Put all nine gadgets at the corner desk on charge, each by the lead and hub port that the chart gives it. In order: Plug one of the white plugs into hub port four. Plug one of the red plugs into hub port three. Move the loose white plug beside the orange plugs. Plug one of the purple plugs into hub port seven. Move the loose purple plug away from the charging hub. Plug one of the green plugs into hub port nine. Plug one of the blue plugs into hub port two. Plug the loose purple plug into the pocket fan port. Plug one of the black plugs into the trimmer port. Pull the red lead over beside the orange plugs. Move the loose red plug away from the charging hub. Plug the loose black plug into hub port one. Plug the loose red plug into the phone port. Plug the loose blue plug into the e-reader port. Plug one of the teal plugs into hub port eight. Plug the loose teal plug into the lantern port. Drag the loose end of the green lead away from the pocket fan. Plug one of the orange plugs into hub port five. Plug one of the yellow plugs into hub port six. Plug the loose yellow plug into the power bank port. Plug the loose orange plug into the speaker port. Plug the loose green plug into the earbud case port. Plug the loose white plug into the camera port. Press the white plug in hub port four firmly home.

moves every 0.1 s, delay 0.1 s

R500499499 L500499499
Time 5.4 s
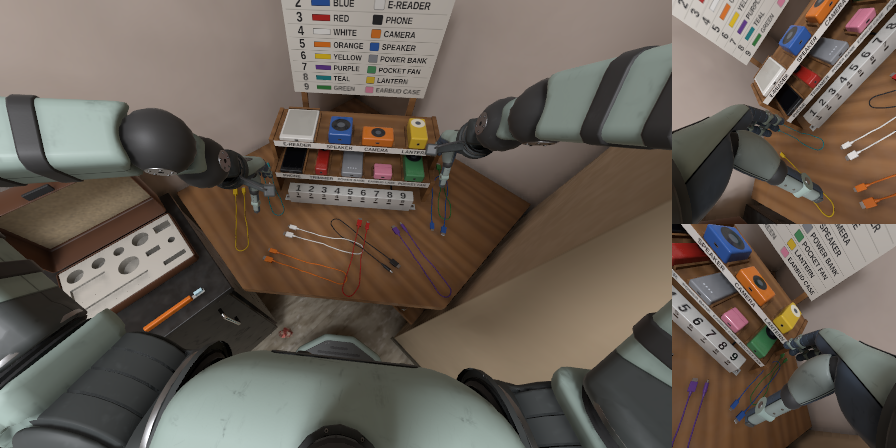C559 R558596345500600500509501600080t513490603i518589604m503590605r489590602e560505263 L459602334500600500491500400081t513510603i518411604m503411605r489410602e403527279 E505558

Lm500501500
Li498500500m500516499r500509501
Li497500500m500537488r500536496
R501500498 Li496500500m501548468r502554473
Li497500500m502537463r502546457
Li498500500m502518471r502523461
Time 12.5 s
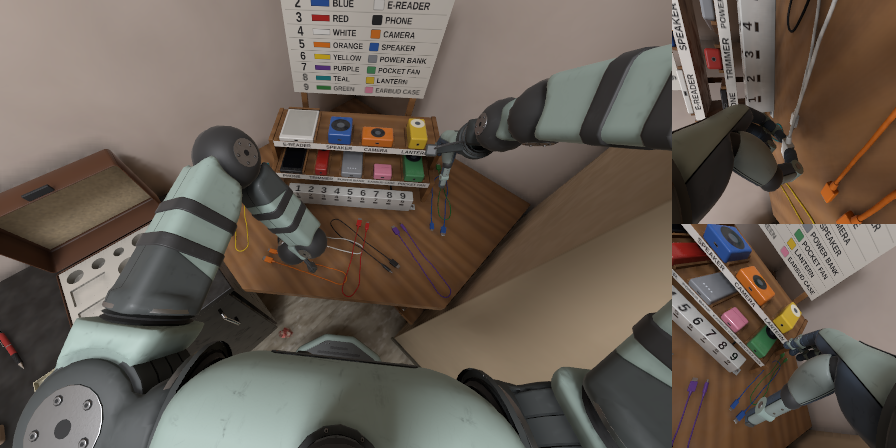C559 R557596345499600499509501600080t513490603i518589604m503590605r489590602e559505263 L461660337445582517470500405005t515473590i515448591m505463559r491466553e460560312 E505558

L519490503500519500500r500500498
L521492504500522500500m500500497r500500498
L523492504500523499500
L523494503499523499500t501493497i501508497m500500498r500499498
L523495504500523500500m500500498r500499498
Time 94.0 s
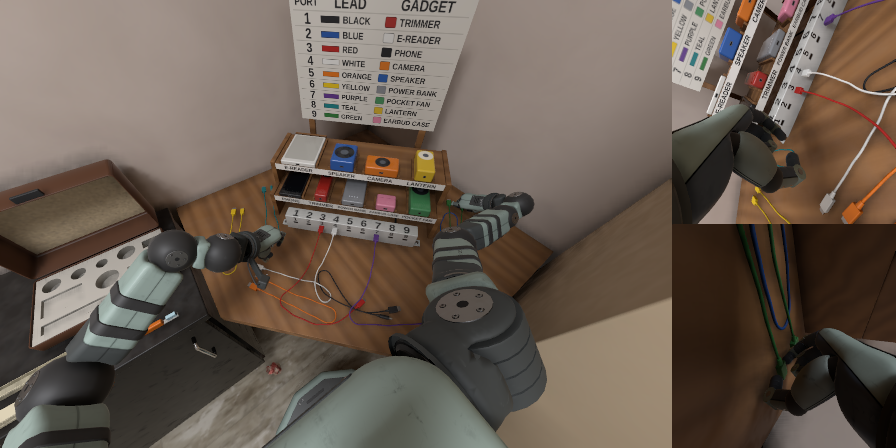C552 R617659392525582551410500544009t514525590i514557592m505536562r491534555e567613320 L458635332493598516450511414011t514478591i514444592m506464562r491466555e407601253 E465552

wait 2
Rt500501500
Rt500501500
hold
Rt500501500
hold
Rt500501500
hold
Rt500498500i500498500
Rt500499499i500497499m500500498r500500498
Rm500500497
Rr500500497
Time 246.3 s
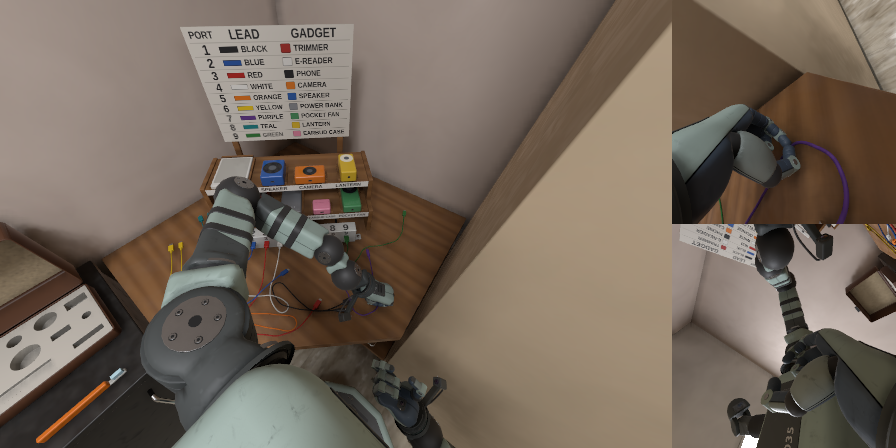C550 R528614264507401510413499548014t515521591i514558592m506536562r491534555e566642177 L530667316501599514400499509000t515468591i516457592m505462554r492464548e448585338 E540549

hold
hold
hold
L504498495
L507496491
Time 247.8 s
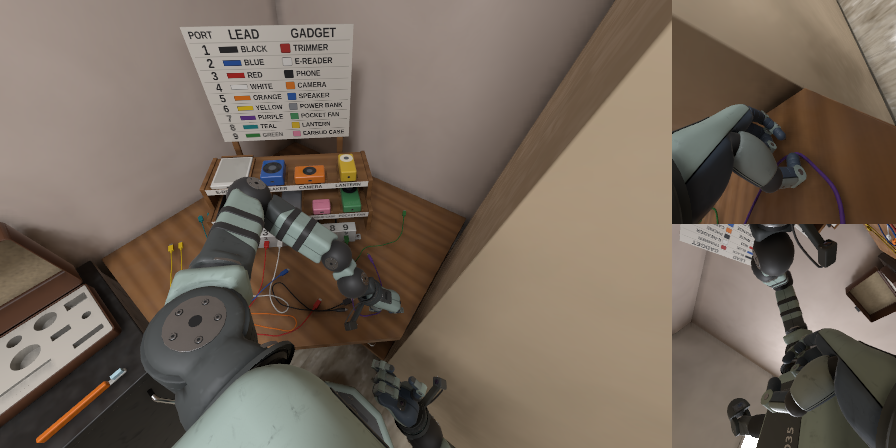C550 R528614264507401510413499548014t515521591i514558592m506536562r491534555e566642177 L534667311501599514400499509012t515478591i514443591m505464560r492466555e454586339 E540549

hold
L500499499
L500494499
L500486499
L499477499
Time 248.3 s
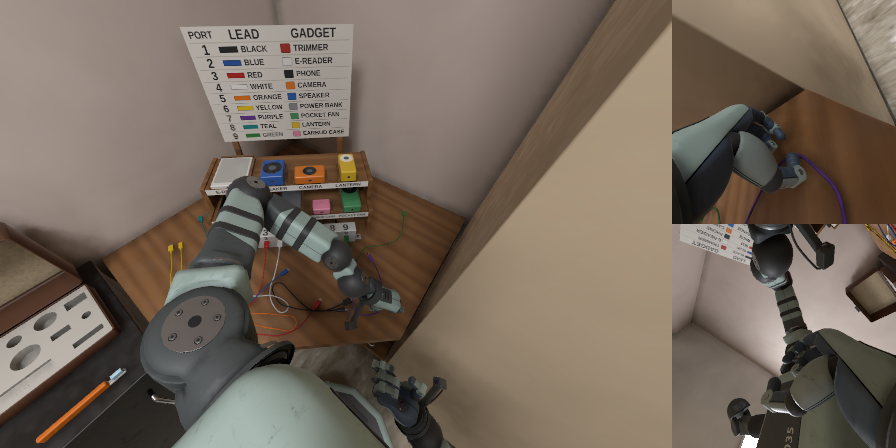C550 R528614264507401510413499548014t515521591i514558592m506536562r491534555e566642177 L534665311501599514400500509012t515478591i514443591m505464562r492466556e454586339 E540549

L498472502t500499500
L496472516e486483499
L494475532500499500500e476485498
L491478548501496500500e472487495
L489483557503494500500
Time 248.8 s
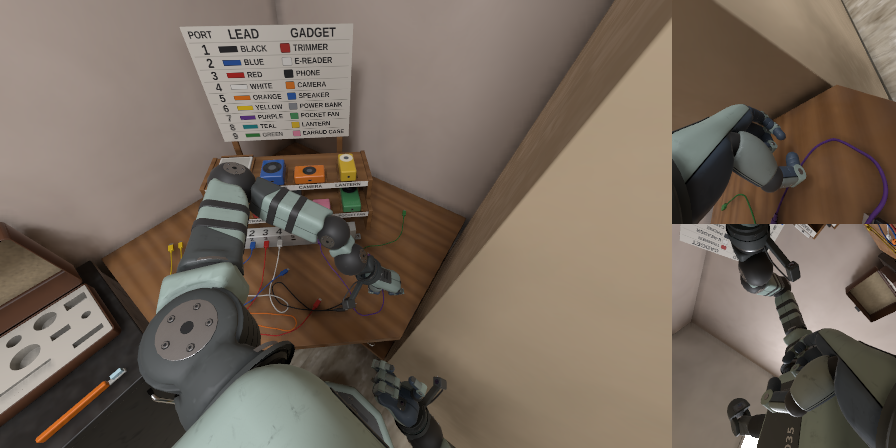C550 R528613264507401510412499548014t515521591i514558592m506536562r491534555e566642177 L532652321501599514400500508012t515477591i514443591m505464562r492466556e448577339 E540549

L489497560504490500500
L491511559504487500500
L492518549504489500500
L494518536503493500500
L497511519502496500500
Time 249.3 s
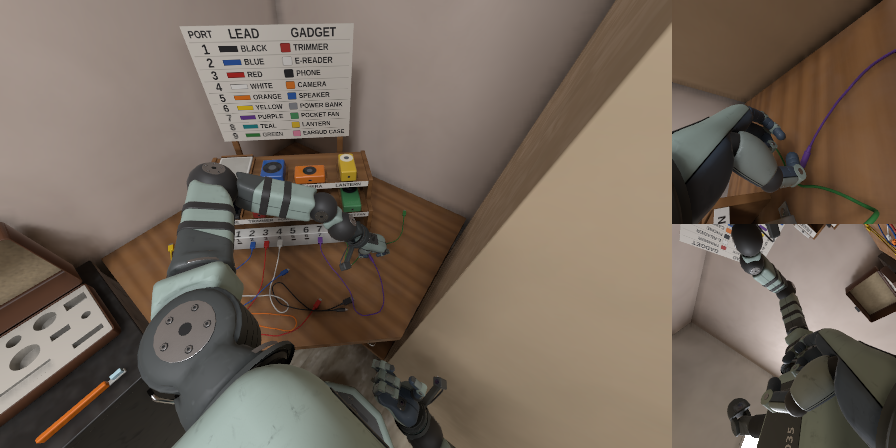C550 R528613264507401510413499548014t515521591i514558592m506536562r491534555e566642177 L527654350498598520400500490011t515477591i514443591m505464562r492466556e440576337 E540549

L499503505
hold
hold
L503505498500491500500
L506511497500483500500
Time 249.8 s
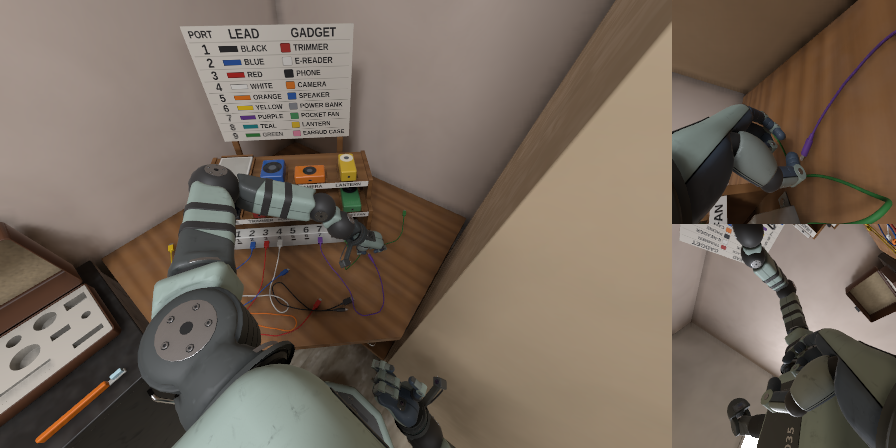C550 R528613264507401510412499548014t515521591i514558592m506536562r491534555e566642177 L526656353497598521401500486011t515477591i514443591m505464562r492466556e440577337 E540549

L507514496500479500500
L507513496500480500500e520510504
L504514497500487500500e515511502
L501515498e509510500
L500513499e505507500
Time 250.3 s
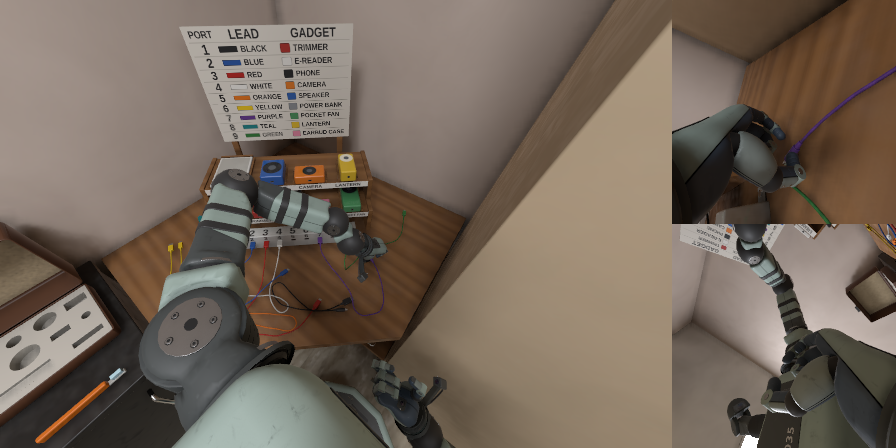C550 R528614264507401510413499548014t515521591i514558592m506536562r491534555e566642177 L529664352491598519409500458011t515477591i514443591m505464562r492466556e448581339 E540549

L500509499t500499500i500501500e503505500
L500504499t500496500i501505500e501503500
hold
L499500499t500496500
Li500504501
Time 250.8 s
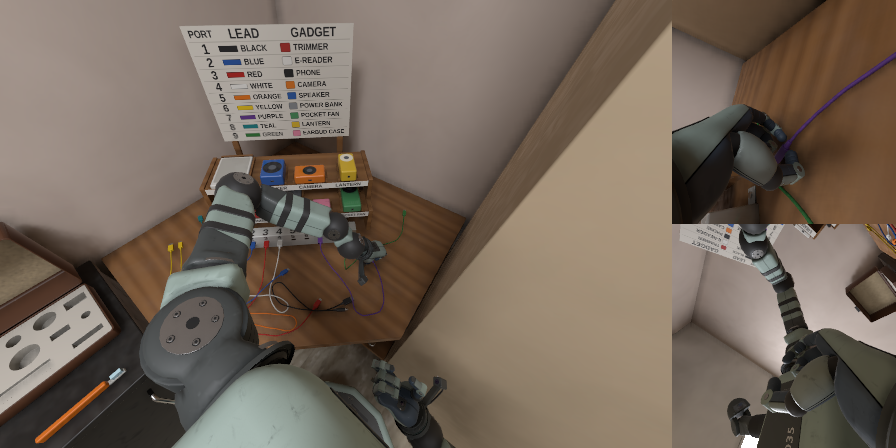C550 R528613264507401510413499548014t515521591i514558592m506536562r491534555e566642177 L529667352491598519409500458006t515474591i515447591m505464562r492466556e449583339 E540549

Li500504501
Lt500499500i500504501
Lt500498500i501505500
Lt500497500i501505500
Lt500496500i501505500
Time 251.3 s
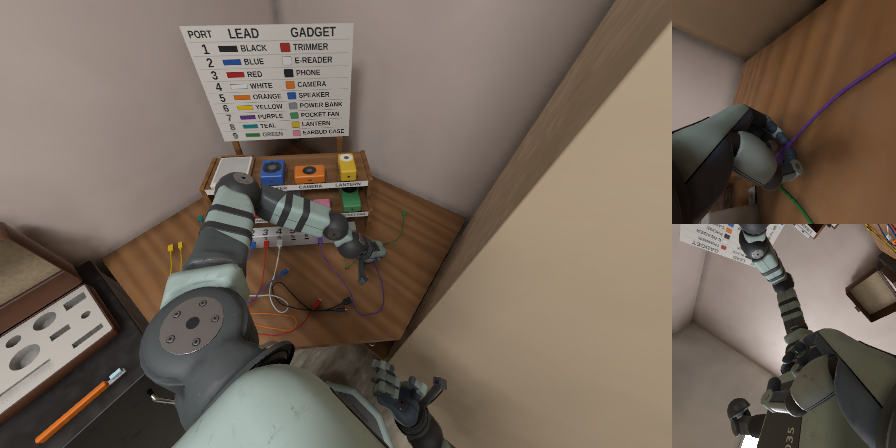C550 R528613264507401510413499548014t515521591i514558592m506536562r491534555e566642177 L529667352491598519409500458001t515472591i516453592m505464562r492466556e449583339 E540549

Lt500501500i499500500
Lt500498498i500502498r500500499
Lt500497497i500503497m500500497r500500497
Li501503498
Lt501496499i501503499
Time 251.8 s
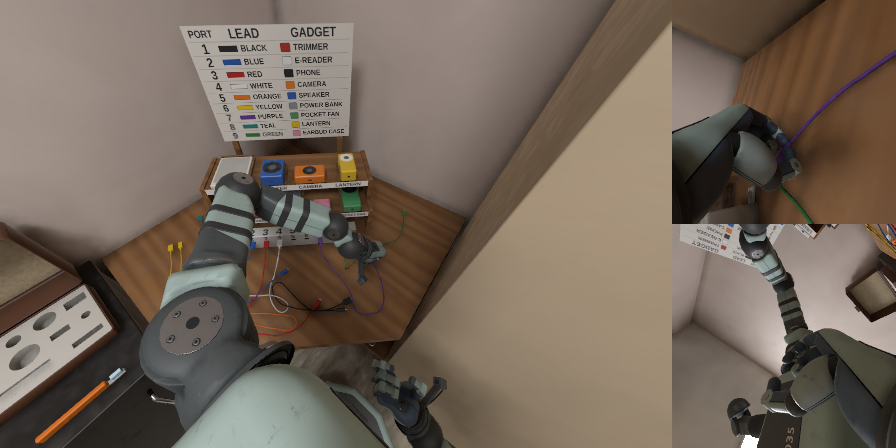C550 R528613264507401510413499548014t515521591i514558592m506536562r491534555e566642177 L529667352491598519409500458000t514470590i516455590m505464561r492466554e449583339 E540549

Lt500498500i500502500m500500497r500500498
Lt501499500i500501500r500500498
L500499499t501498499i500502499r500499498
L500494499t501495498i501504498m500499498r500499498
L500487499t501493497i501506497m500500498r500499498
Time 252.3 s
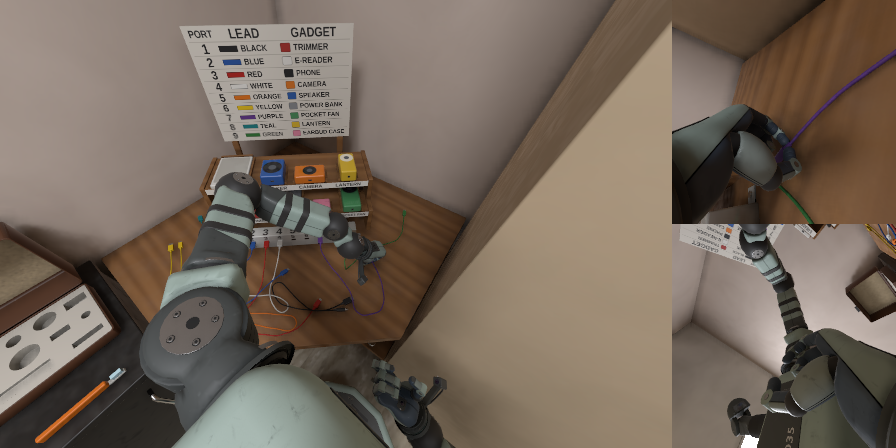C550 R528613264507401510413499548014t515521591i514558592m506536562r491534555e566642177 L529667352491598519409500458000t515470590i516455591m506464557r492466551e449583339 E540549

L500477499m500500497r500500498
L500470500500501500500i501506497r500499498
L498466502498505499500
L494466506495509498500m500499499r500499498
L491463509492512497500t501493497i501506497m500499499
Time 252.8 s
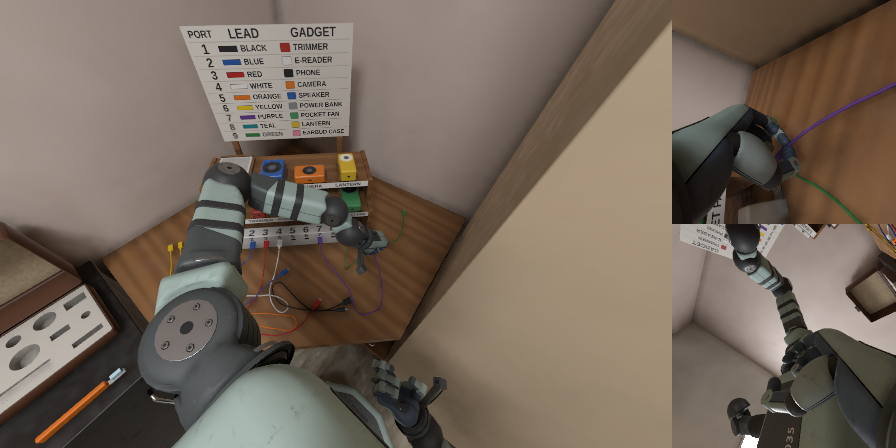C550 R528613264507401510413499548014t515521591i514558592m506536562r491534555e566642177 L528654353493598517407500462000t515469590i516456591m506463554r492464548e446577339 E540549

L489460512490514497500
L487459515489515498500
L485463516490515499500e488493496
L486470515492512499500e493495498
L487479513494508499500
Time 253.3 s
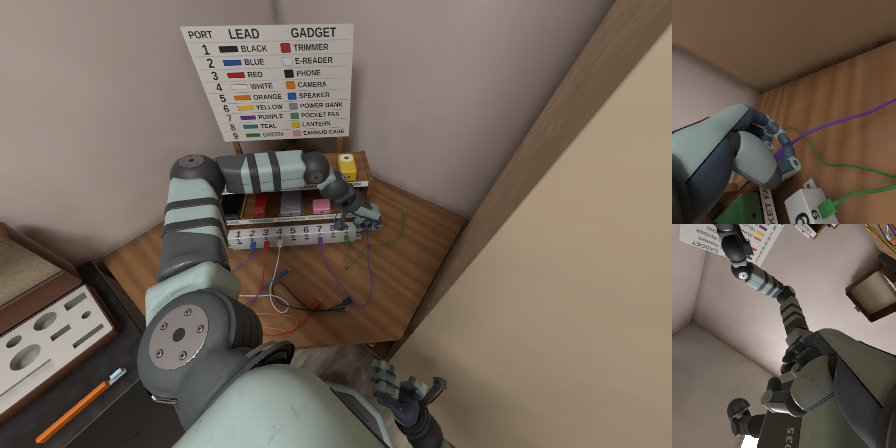C550 R528614264507401510413499548014t515521591i514558592m506536562r491534555e566643177 L522635360500600500401500486000t515469590i516455591m506462553r492464547e435571335 E540549

L493488507
hold
hold
hold
hold
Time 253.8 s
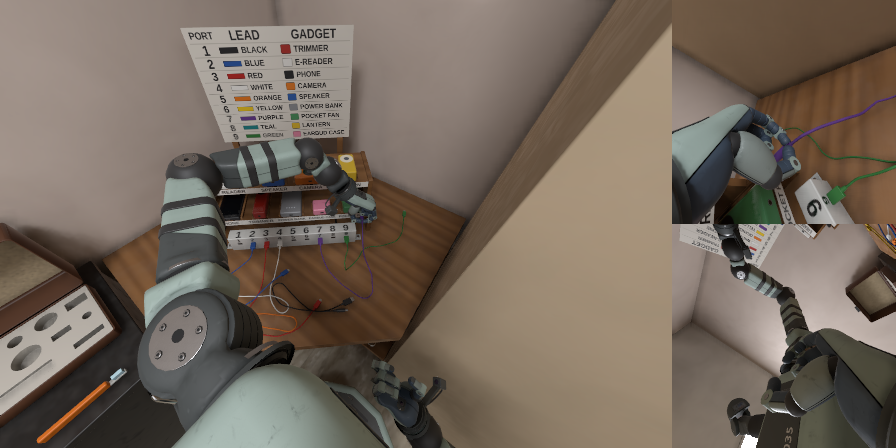C550 R528614264507401510413499548014t515521591i514558592m506536562r491534555e566642177 L519631363500600496400500491000t515469590i516455591m506462553r492464547e434569335 E540549

L495507507502495501500
L490514515504491502500
L487517519504489502500
L488516518504490502500
L493509514503493501500
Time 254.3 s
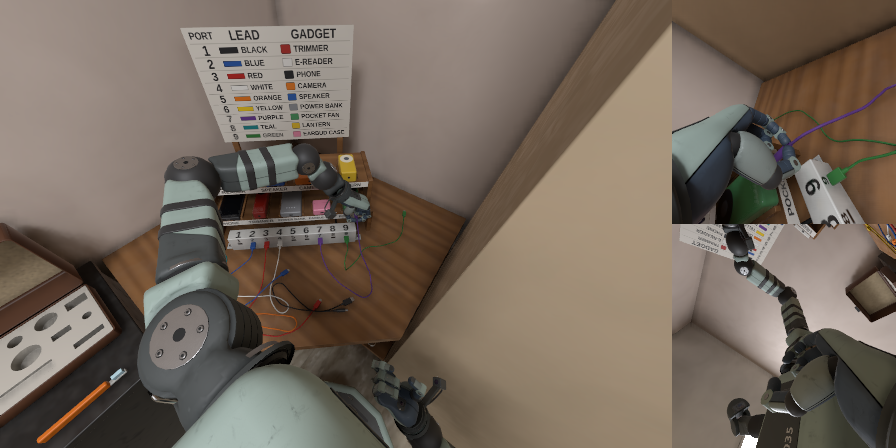C550 R528614264507401510413499548014t515521591i514558592m506536562r491534555e566642177 L515637369498600501402498479000t515469590i516455591m506462553r492464547e433571334 E540549

L497503508
L500499503
hold
hold
hold
L501501500496503499500
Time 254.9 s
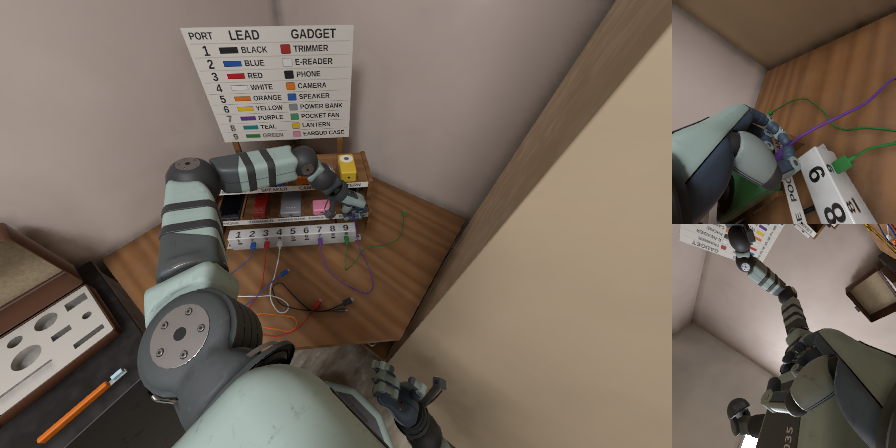C550 R528614264507401510413499548014t515521591i514558592m506536562r491534555e566642177 L513639373497600503403498475000t515469590i516455591m506462553r492464547e433572334 E540549

L501502501493505498500
L501501501495504498500
hold
hold
L500499498
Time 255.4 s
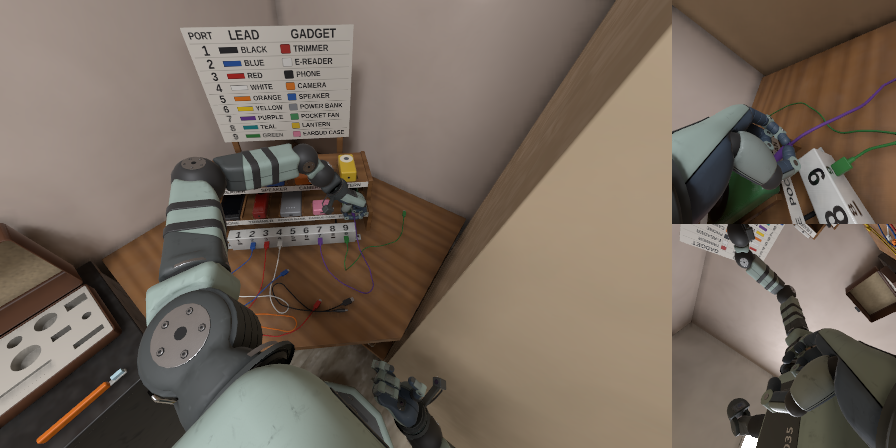C550 R528614264507401510413499548014t515521591i514558592m506536562r491534555e566642177 L514639373500600496402499480000t515469590i516455591m506462553r492464547e435572335 E540549

hold
L500499500
L500499501502499501500
L500499501
L500499501
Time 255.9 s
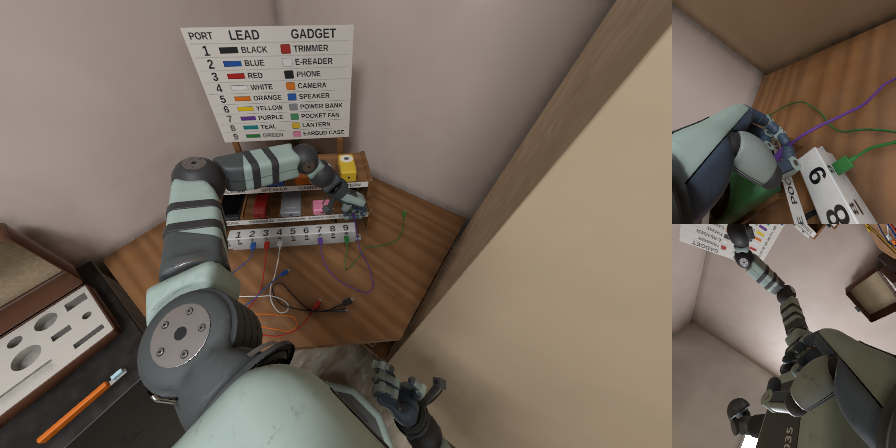C550 R528614264507401510413499548014t515521591i514558592m506536562r491534555e566642177 L514639374499600497402498479000t515469590i516455591m506462553r492464547e435572335 E540549

L500499501
L501500502
L500500503t501492496i501509495
L499499503t501490495i502510494
Lt501489494i502511493
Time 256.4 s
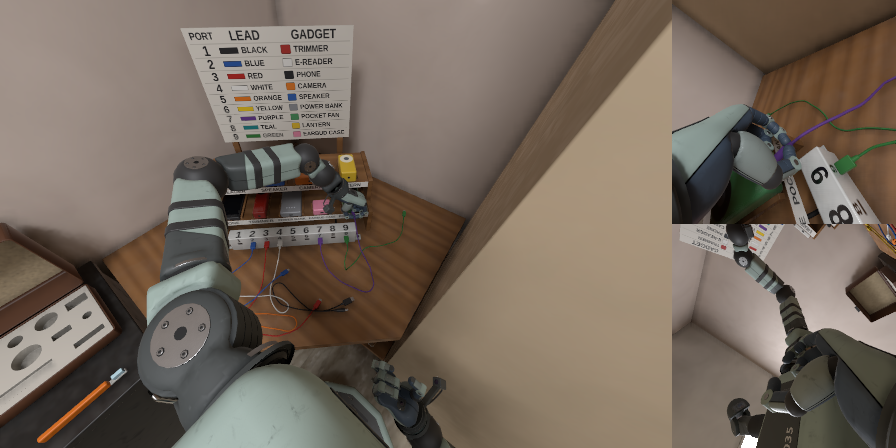C550 R528614264507401510413499548014t515521591i514558592m506536562r491534555e566642177 L514640375499600498402498479000t516469590i517456592m506462553r492464547e436572336 E540549

Lt501487493i502513492
Lt502485492i503514490
Lt502485491i503515489
L499499503t502484491
Li503515489
L498499504501500499500
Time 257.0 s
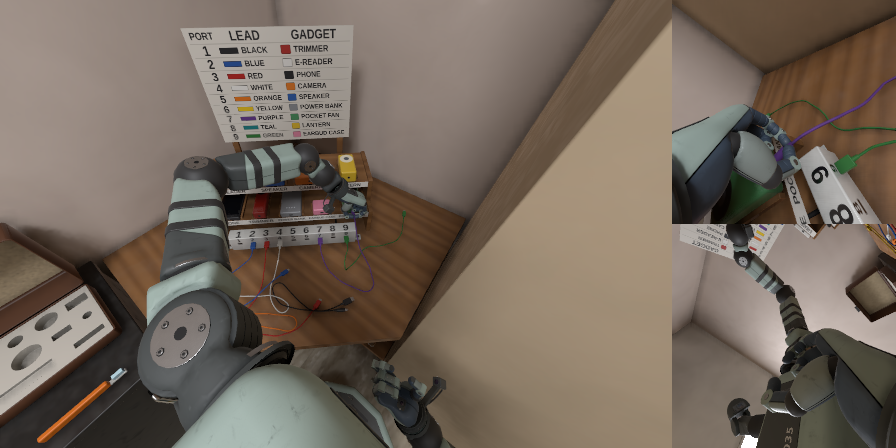C550 R528614264507401510413499548014t515521591i514558592m506536562r491534555e566642178 L514640375499600498402498480000t515468590i516456592m506462553r492464547e436572336 E540549

L498499505
L497499506
L498498506500500500500
L499498507
L499499507
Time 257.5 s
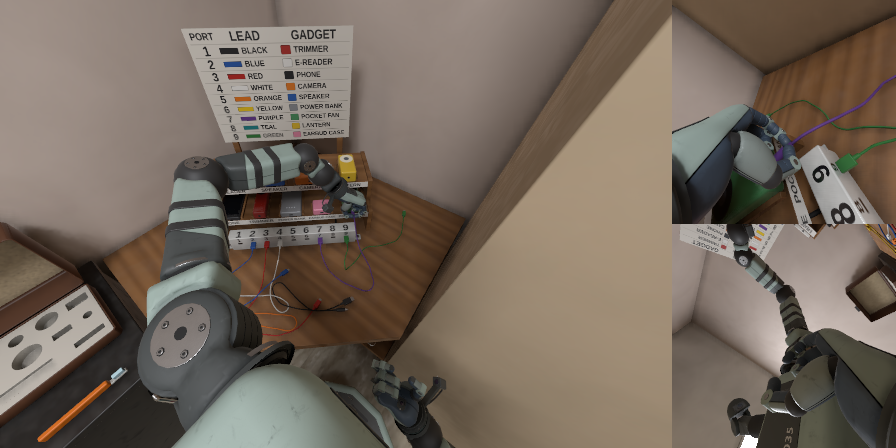C550 R528614264507401510413499548014t515521591i514558592m506536562r491534555e566643178 L514640376499600498402499481000t515468590i516456592m506462553r492464547e436572337 E540549

L497499508
L497499508
L498499509
hold
hold
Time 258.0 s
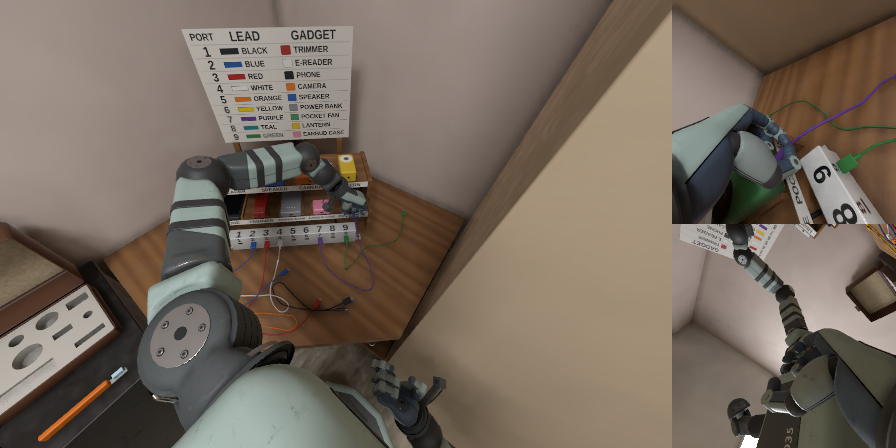C550 R528614265507401510413498548014t515521591i514558592m506536562r491534555e566643179 L514640377499600497402498481000t516468590i516456592m506462553r492464547e437572337 E540549

hold
L496499509
L495499510
L495499511
L495499511
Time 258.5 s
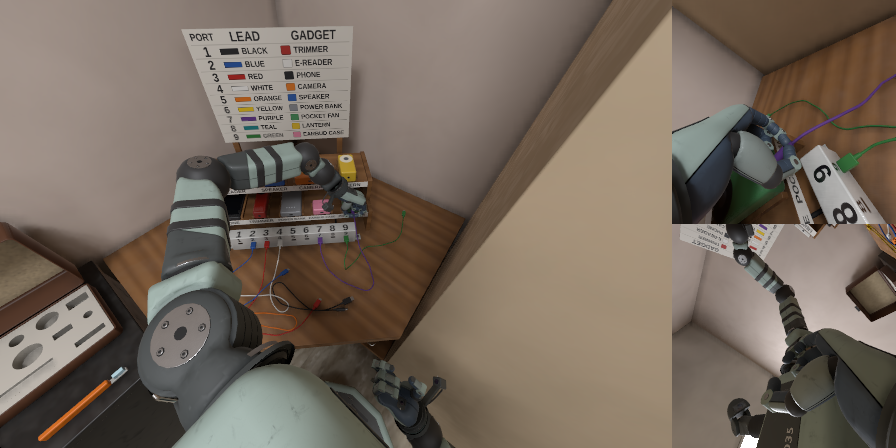C550 R528614265507401510413498548014t515521591i514558592m506536562r491534555e566643179 L514640377499600497402498481000t516468590i516456592m506462553r492464547e437572337 E540549

L496499512
L496499513
hold
L496499510
L496499511
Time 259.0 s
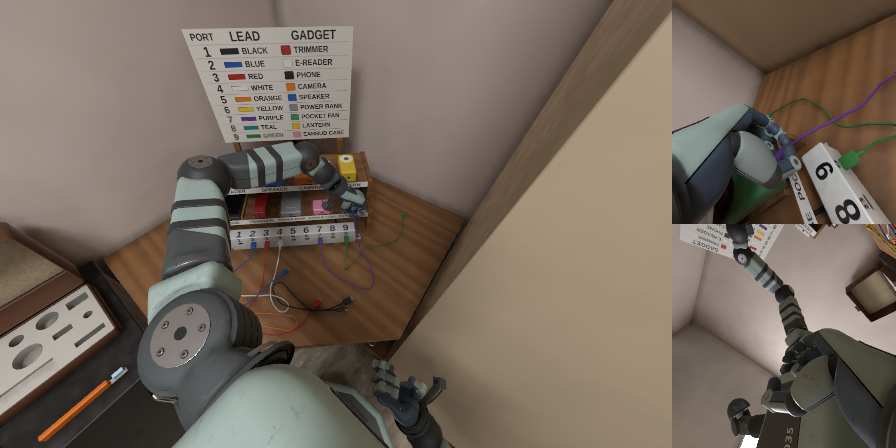C550 R528614265507401510413498548014t515521591i514558592m506536562r491534555e566643179 L513640378499600497402498481000t515468590i516456592m506462553r492464547e437572337 E540549

hold
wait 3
L496499512
L496499513
L495499514
L495500515
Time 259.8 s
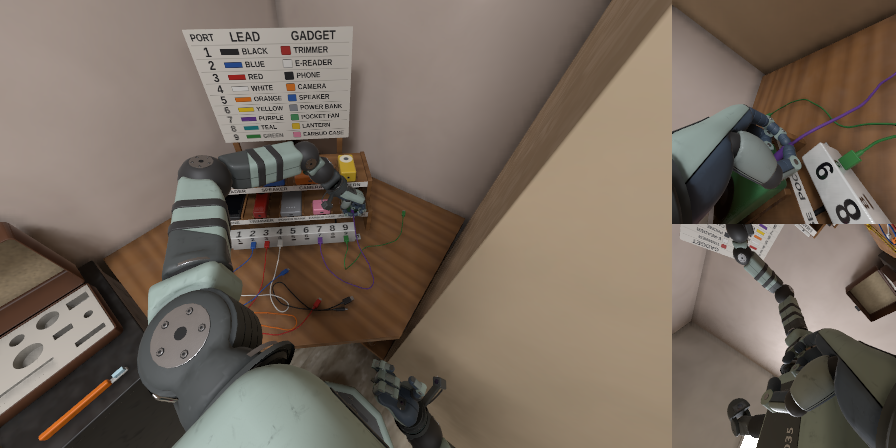C550 R528614265507401509413498548014t515521591i514558592m506536562r491534555e566643179 L513640378499600497402498482000t516468590i516456592m506462553r492464547e438572338 E540549

hold
L495500516
hold
L494500517
hold
L495500517
hold
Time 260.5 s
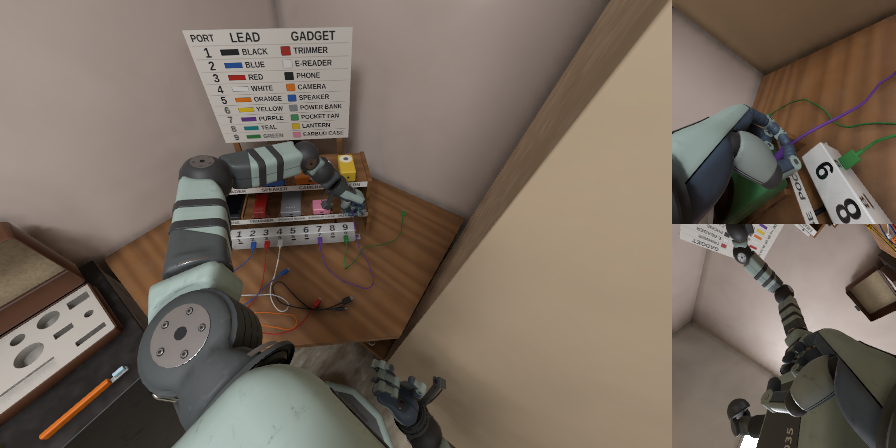C549 R528614265507401509413498548014t515521591i514558592m506536562r491534555e566643180 L513640379499600497402498482000t516468590i516456592m506462553r492464547e438572339 E540549

hold
L498545484
L502589450e488534495
L501503504500500500500
L500503504
hold
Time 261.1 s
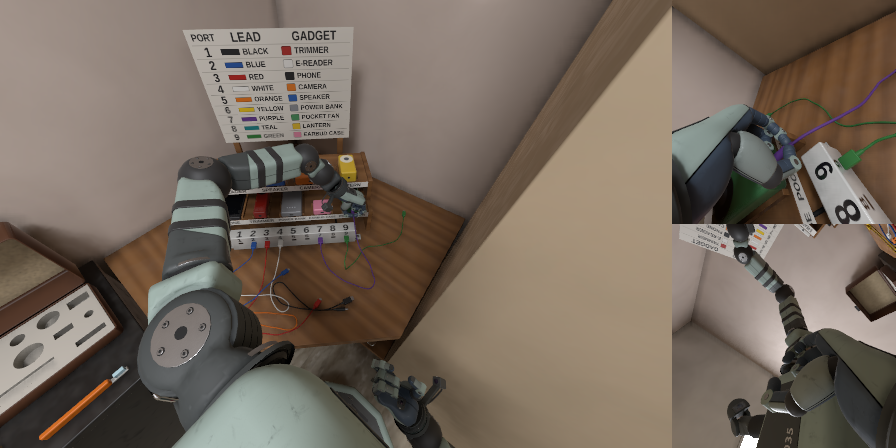C550 R528614265507401509412498548014t515521591i514558592m506536562r491534555e566643179 L514641378499600499402499482000t516468590i516456592m506462553r492464546e437572338 E540549

hold
hold
L502548472
L506592439t501489494i502510493m500500502r500500502
L501501503500500500500t500493498i501503497m500501506r500501504
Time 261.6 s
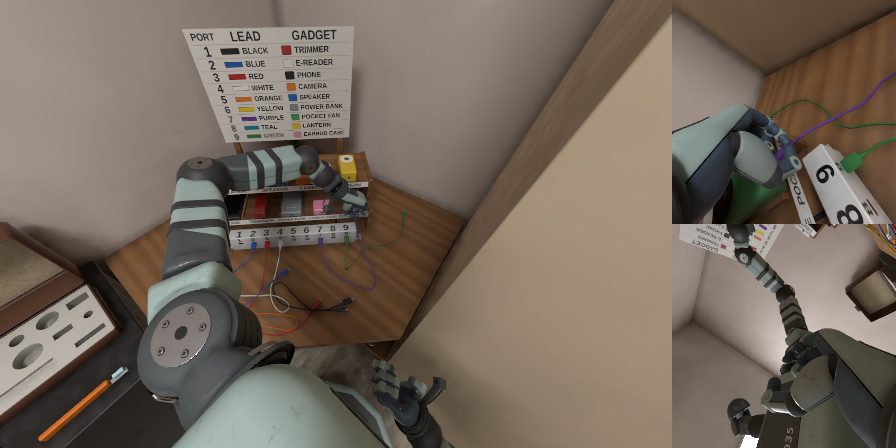C550 R528614265507401510413499548014t515521591i514558592m506536562r491534555e567643179 L515641377502600502402502482000t515469590i516457592m506462553r492465545e437573337 E540549

Lt499498500i499498500m500501507r500501507
L502502502i499497500m500500505r500501507
Li499497500m500500504r499501506
Lt499496500r499500505
L502506498t498498500i499497500r499500505
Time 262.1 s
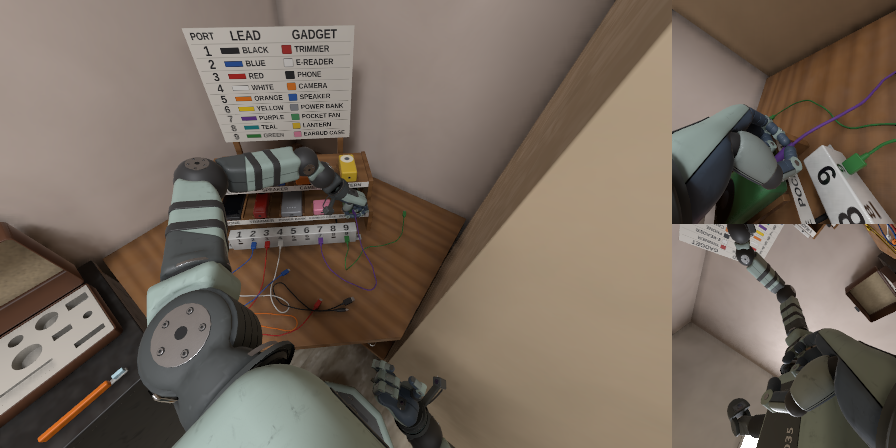C550 R528614264507401510413499548014t515521591i514558592m506536562r491534555e567643178 L515641377502600503402503482000t516470591i516454592m506463560r492466553e436572336 E540549

L504539474t498501499i499495500r500499505
L507583442t498502499
L502501501500500500500t500498498i500499500
Lt500498500i500502500
Lr500499502
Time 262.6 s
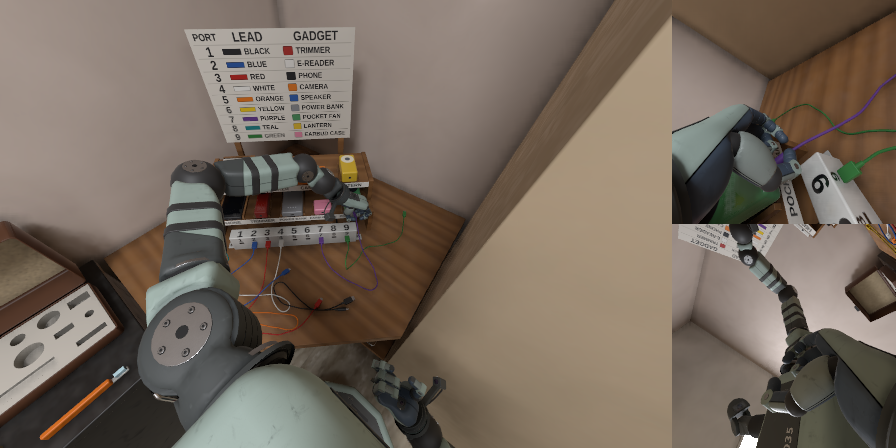C550 R528614265507401510413499548014t515521591i514558592m506536562r491534555e567643179 L517641376505600507402506481003t514472591i515449592m506464562r492467557e435573336 E540549

R500499499 Lt500495500r500500499
Lr500500499
Lt499494499
Lr500500498
Lt499493498
Lr500500498
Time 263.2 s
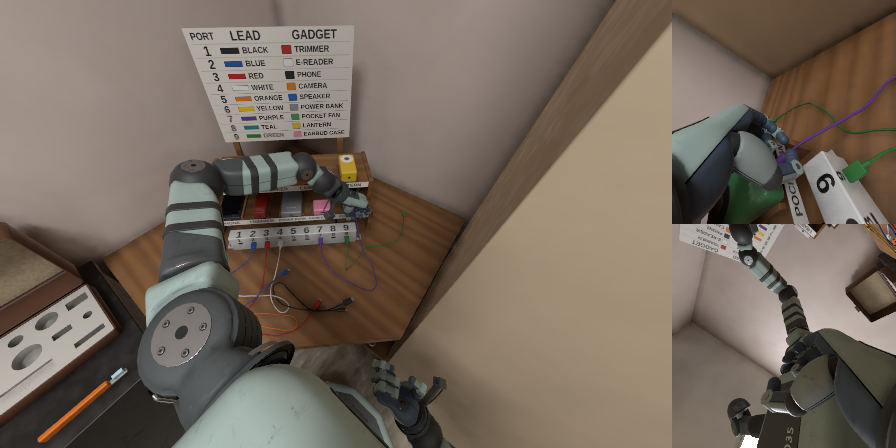C550 R528614264507401510413499548014t515521591i514558592m506536562r491534555e567643178 L517641376505600506402506481003t515473591i515451592m506464562r491466557e435573335 E540549

Lt499492498r500500498
hold
Lt500493498i500499500
L499500500500500501500t500497498i500495500
L494498499499500503500t499502499i499492500r500501499
L492492498499500504500t499505499i499492500
L494484496499500504500t499507500r500501500
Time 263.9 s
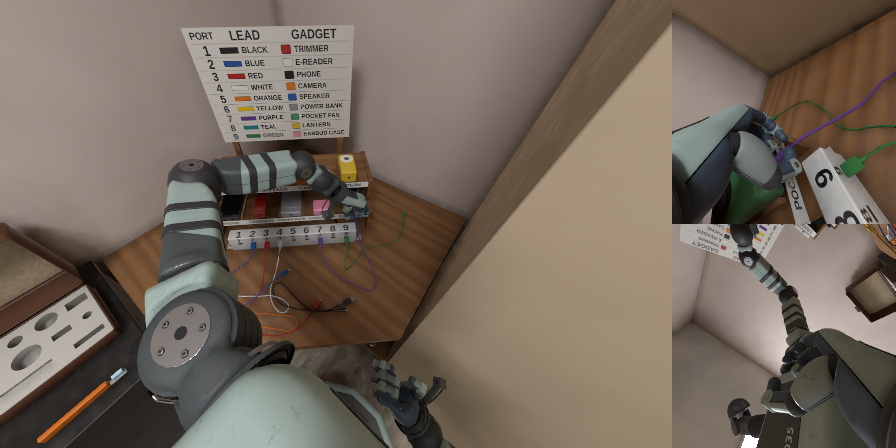C550 R528614264507401510413499548014t515521591i514558592m506536562r491534555e566642177 L515641375503600505402504481004t514471590i515446592m506464562r491466554e434572335 E540549

L498475491501500503500t500506500r500500501
L500470485503500501500
L501475486504500501500
L500488493
L501497498
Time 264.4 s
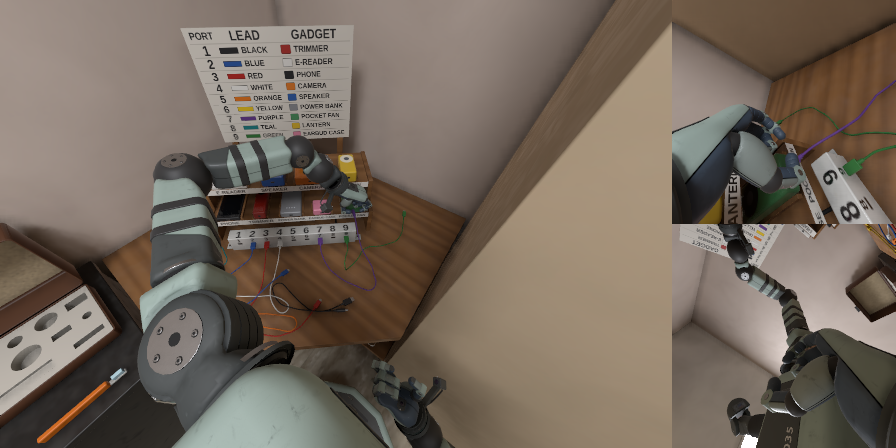C550 R528614264507401510412499548014t515521591i514558592m506536562r491534555e566642177 L514629371499600509402501481013t514478590i514442592m506464562r491466555e431568333 E540549

hold
hold
hold
L499499498
L499499498
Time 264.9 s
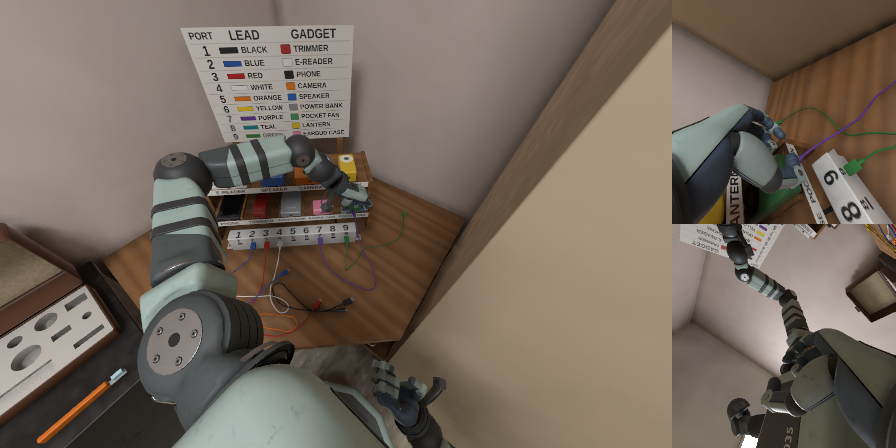C550 R528614264507401510413499548014t515521591i514558592m506536562r491534555e566642177 L514629371499600508402501481013t514478590i514442592m506464562r491466555e431568333 E540549

hold
hold
L500496489501508500500i500501499
L499493479502517500500t500498500i500503499
L498493469503523500500t500499501i500501500
L497494464503526500500t500498499i500502499
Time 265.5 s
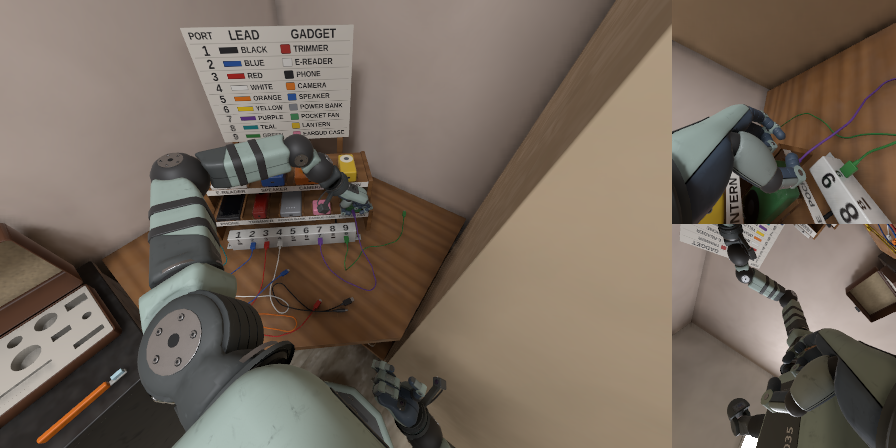C550 R528614264507401510413499548014t515521591i514558592m506536562r491534555e566642177 L514628367500600510400501493012t514478590i514443591m506464562r491466555e429568332 E540549

L496499459503527500500t501500500i500500501
L495502460503526499500
L496502474501517499500t500501501i500499501
L499500490500506500500
hold
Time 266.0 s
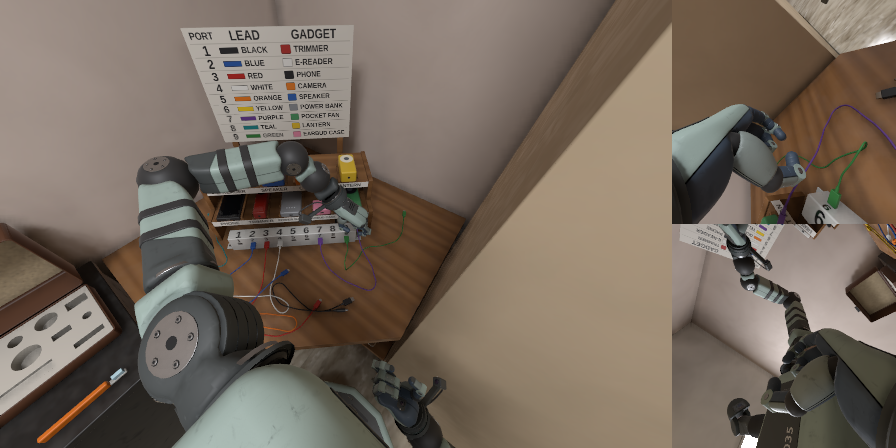C550 R528614264507401510412499548014t515521591i514558592m506536562r491534555e566642177 L512627350506599513406501535011t515477590i514444592m506464562r491466555e425568330 E540549

hold
L500499499
hold
L501499498 B500501501
L505499497500501500500 B500502504
L509499496 B499503507
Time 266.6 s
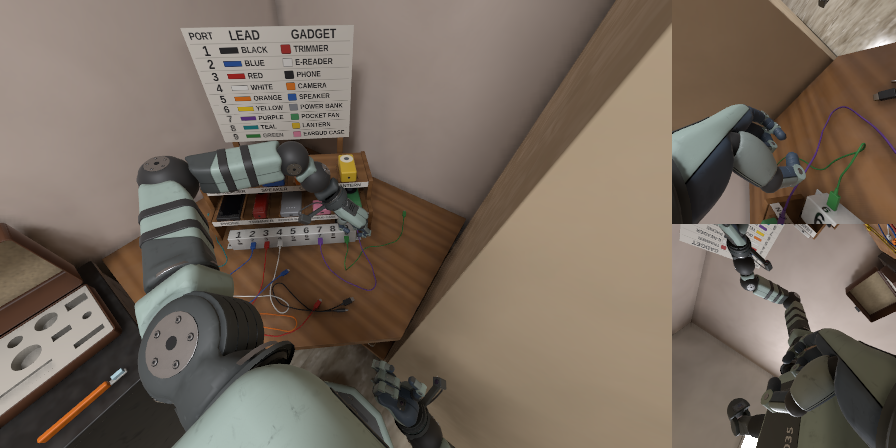C550 R528614264507401510413499548014t515521591i514558592m506536562r491534555e566642177 L512627349506599513406501535011t514477591i514443592m506464562r491466555e426568330 E540549

L513500496500502500500 B498505509
L517500494500503500500 B498507512
L521499492500503500500e520499509 B498509515
L524499491500503500500e520500510 B497510518
L527499490501504500500 B497511520
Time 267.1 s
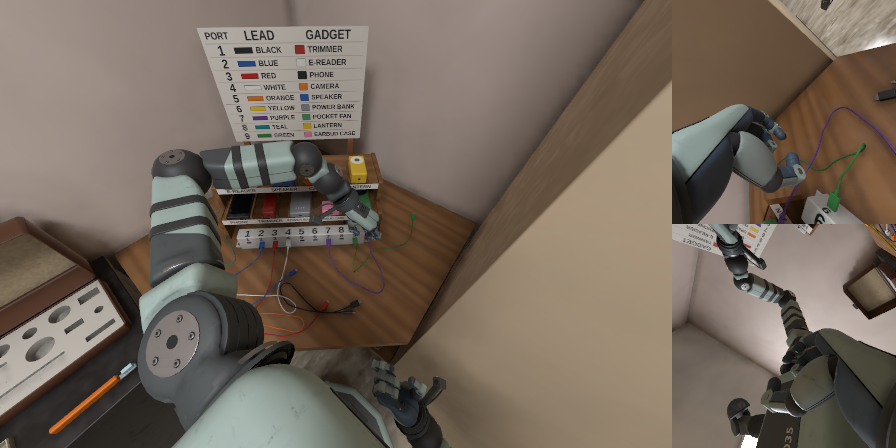C550 R528614264507401510413499548014t515521591i514558592m506536562r491534555e566642177 L520627347506599513408501539011t514477591i514443592m506464562r491466555e432567334 E540549

L529499488501504500500 B497511521
L530499487500504499500 B496512522
L531500487500504500500 B496512523
L530499486500505500500 B496513524
L529499487500505500500 B497512523
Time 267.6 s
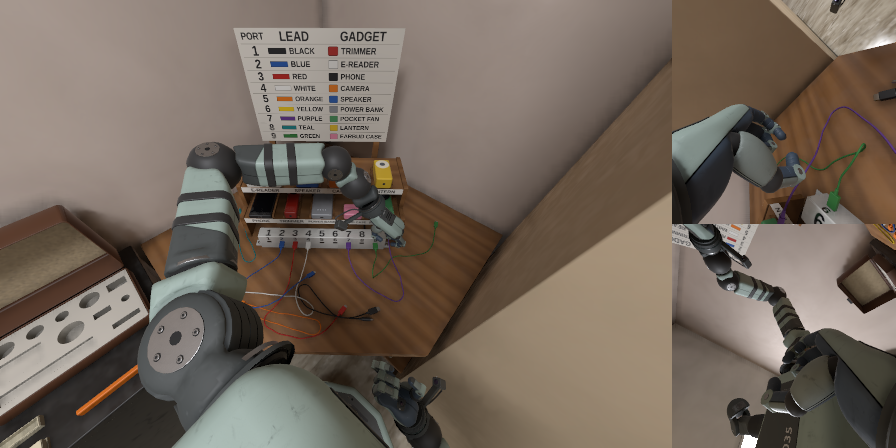C550 R528615264507401510413499548014t515521591i514558592m506536562r491534555e566642177 L535628341507599512411501546011t514477591i514443592m506464562r491466555e446565338 E540549

L528499487500504499500 B497512521
L527499487500504499500 B497511520
L524499487500504500500 B497510519
L520499488501503500500 B497509517
L517499489501502500500 B498508514
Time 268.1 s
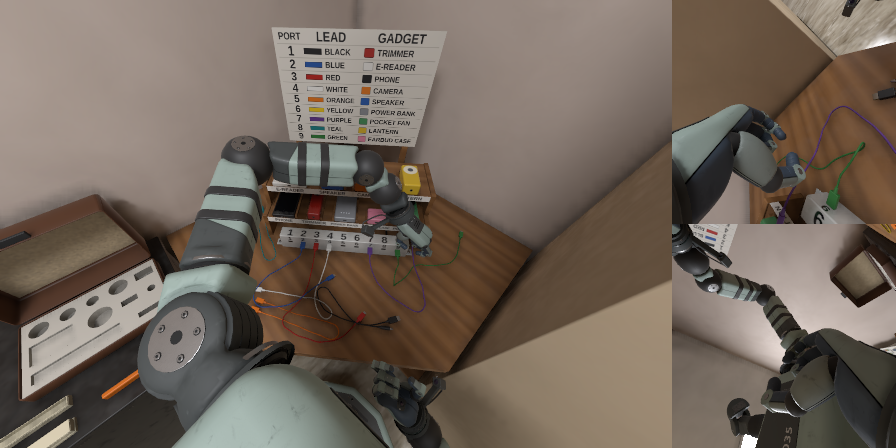C550 R528615264507401510413499548014t515521591i514558592m506536562r491534555e566642177 L550628335508599511415501553011t514477591i514443592m506464562r491466555e461564339 E540549

L514499491500502500500e515503500 B498506511
L510499494 B499504508
L506500496500501500500
hold
hold
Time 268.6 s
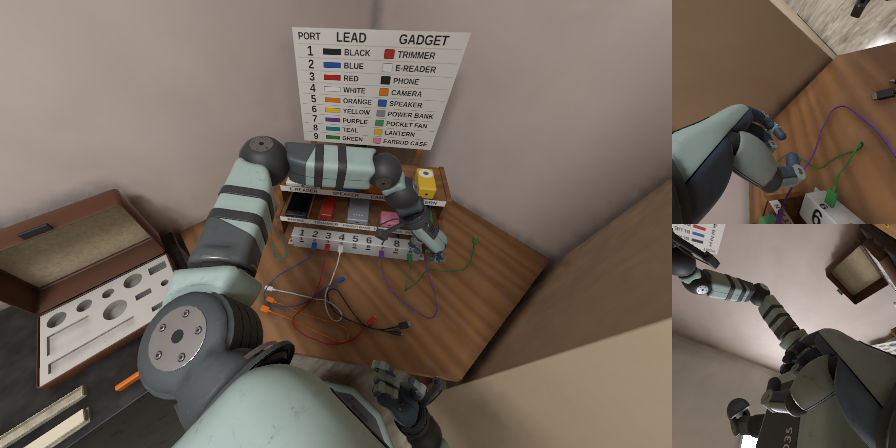C550 R528614264507401510413499548014t515521591i514558592m506536562r491534555e566642177 L557628331508599511417501555011t514477591i514443592m506464562r491466555e467564339 E540549

hold
hold
hold
L493504483501512499500
L486510467503523498500
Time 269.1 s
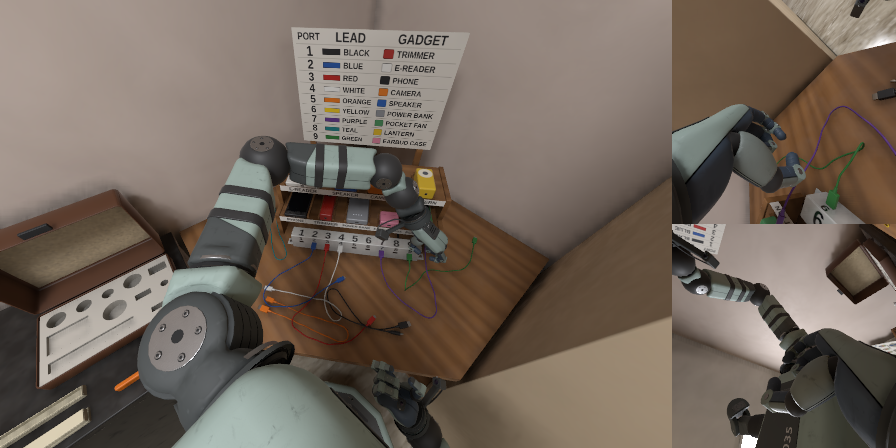C550 R528615264507401510413499548014t515521591i514558592m506536562r491534555e566642177 L557628331509599511418501557011t514477591i514443592m506464562r491466555e467564339 E540549

L482514460503528498500
L482517461502528498500
L483520462501528497500
L484523465501528497500e508511501
L485526468501527497500
